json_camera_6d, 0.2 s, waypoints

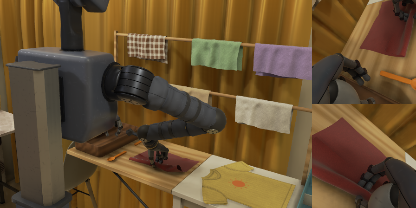R -1 280 1418, -2 95 30, 56 -24 79, 15, tips 16 35 122, 23 64 124, 6 65 123, -10 41 63, -21 40 57. L -220 148 1533, -4 96 28, -96 5 -28, 30, tips 15 -24 124, 24 -69 125, 7 -69 125, -10 -41 66, -22 -39 60. Base. Camera 680, 4 -96 -28
{"right": {"position": [-0.001, 0.280, 1.418], "rotation": [-0.828, -0.187, 0.528, 0.560, -0.236, 0.794], "gripper": 0.015, "thumb": [0.016, 0.035, 0.122], "index": [0.023, 0.064, 0.124], "middle": [0.006, 0.065, 0.123], "ring": [-0.010, 0.041, 0.063], "little": [-0.021, 0.040, 0.057]}, "left": {"position": [-0.220, 0.148, 1.533], "rotation": [0.283, 0.277, -0.918, -0.958, 0.047, -0.281], "gripper": 0.030, "thumb": [0.015, -0.024, 0.124], "index": [0.024, -0.069, 0.125], "middle": [0.007, -0.069, 0.125], "ring": [-0.010, -0.041, 0.066], "little": [-0.022, -0.039, 0.060]}, "base": [0.000, 0.000, 0.000]}

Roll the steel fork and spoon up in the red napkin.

{"right": {"position": [-0.001, 0.280, 1.418], "rotation": [-0.828, -0.187, 0.528, 0.560, -0.236, 0.794], "gripper": 0.000, "thumb": [0.017, 0.046, 0.119], "index": [0.023, 0.057, 0.123], "middle": [0.006, 0.058, 0.122], "ring": [-0.010, 0.041, 0.060], "little": [-0.021, 0.039, 0.056]}, "left": {"position": [-0.220, 0.148, 1.533], "rotation": [0.283, 0.277, -0.918, -0.958, 0.047, -0.281], "gripper": 0.030, "thumb": [0.015, -0.024, 0.124], "index": [0.024, -0.069, 0.125], "middle": [0.007, -0.069, 0.125], "ring": [-0.010, -0.041, 0.066], "little": [-0.021, -0.039, 0.059]}, "base": [0.000, 0.000, -0.001]}
